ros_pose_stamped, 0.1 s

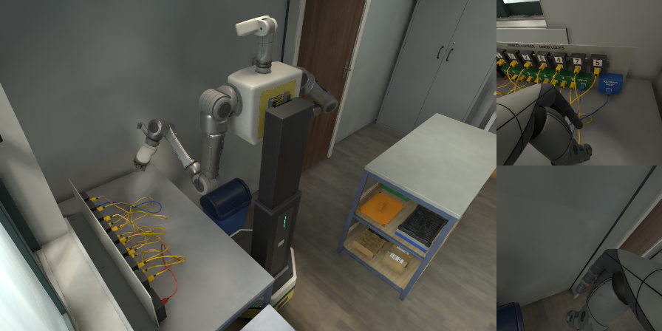R 328 -322 128, 13 11 -99, 64 -77 0, 17, tips 15 27 134, 16 75 135, 7 46 80, -11 44 71. L 413 455 211, 45 6 -89, 52 -83 21, 15, tips 15 -29 134, 16 -72 135, 6 -47 80, -11 -43 72. Base. Camera -790 914 1146, 56 -57 -61, -69 -72 4
right_pose: {position: {x: 0.3278, y: -0.3221, z: 0.1281}, orientation: {x: -0.936, y: -0.341, z: -0.080, w: 0.031}}
right_gripper: {position: 0.0172}
right_thumb: {thumb_x: 0.0148, thumb_y: 0.0272, thumb_z: 0.1338}
right_index: {index_x: 0.0161, index_y: 0.0746, index_z: 0.1353}
right_middle: {middle_x: 0.0068, middle_y: 0.0465, middle_z: 0.0801}
right_ring: {ring_x: -0.0107, ring_y: 0.0435, ring_z: 0.0710}
left_pose: {position: {x: 0.4132, y: 0.4547, z: 0.2109}, orientation: {x: 0.928, y: 0.290, z: 0.231, w: 0.042}}
left_gripper: {position: 0.0150}
left_thumb: {thumb_x: 0.0150, thumb_y: -0.0286, thumb_z: 0.1339}
left_index: {index_x: 0.0161, index_y: -0.0724, index_z: 0.1349}
left_middle: {middle_x: 0.0064, middle_y: -0.0474, middle_z: 0.0800}
left_ring: {ring_x: -0.0108, ring_y: -0.0434, ring_z: 0.0715}
base: {forward: 0.0000, left: 0.0000, turn_left: 0.000}

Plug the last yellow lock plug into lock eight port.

right_pose: {position: {x: 0.3277, y: -0.3219, z: 0.1281}, orientation: {x: -0.936, y: -0.341, z: -0.080, w: 0.031}}
right_gripper: {position: 0.0174}
right_thumb: {thumb_x: 0.0144, thumb_y: 0.0272, thumb_z: 0.1337}
right_index: {index_x: 0.0160, index_y: 0.0741, index_z: 0.1352}
right_middle: {middle_x: 0.0067, middle_y: 0.0467, middle_z: 0.0804}
right_ring: {ring_x: -0.0107, ring_y: 0.0439, ring_z: 0.0712}
left_pose: {position: {x: 0.4197, y: 0.4459, z: 0.2123}, orientation: {x: 0.937, y: 0.266, z: 0.223, w: 0.048}}
left_gripper: {position: 0.0149}
left_thumb: {thumb_x: 0.0147, thumb_y: -0.0292, thumb_z: 0.1339}
left_index: {index_x: 0.0155, index_y: -0.0724, index_z: 0.1351}
left_middle: {middle_x: 0.0062, middle_y: -0.0472, middle_z: 0.0800}
left_ring: {ring_x: -0.0108, ring_y: -0.0433, ring_z: 0.0716}
